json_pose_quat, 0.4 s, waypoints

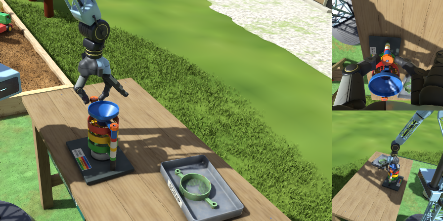R 305 451 984, 0 0 -100, 43 90 0, 37, tips 0 -31 176, 30 124 158, 0 29 178, -30 121 160. Base. Camera 1096 -392 1652, -41 75 -52, 83 54 12
{"arm": {"position": [0.305, 0.451, 0.984], "rotation": [0.002, 0.220, 0.976, 0.000], "gripper": 0.037, "thumb": [0.000, -0.031, 0.176], "index": [0.030, 0.124, 0.158], "middle": [0.000, 0.029, 0.178], "ring": [-0.030, 0.121, 0.160]}, "base": [0.000, 0.000, 0.000]}

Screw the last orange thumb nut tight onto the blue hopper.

{"arm": {"position": [0.305, 0.450, 0.984], "rotation": [0.002, -0.205, 0.979, -0.003], "gripper": 0.031, "thumb": [0.000, -0.028, 0.176], "index": [0.030, 0.124, 0.157], "middle": [0.000, 0.026, 0.178], "ring": [-0.030, 0.124, 0.157]}}
